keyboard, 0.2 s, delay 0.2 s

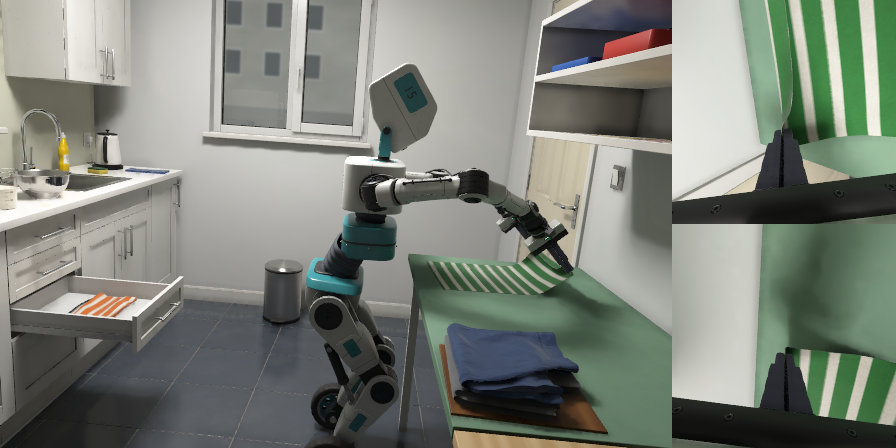R 807 454 1721, 69 72 12, -73 68 8, 2. L 816 455 2034, 69 72 -6, -72 70 1, 2. Base. Camera 1353, 1 20 98, 100 -7 0

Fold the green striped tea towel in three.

R> a21 r11 w1 x1 L> a22 r11 w1 x2
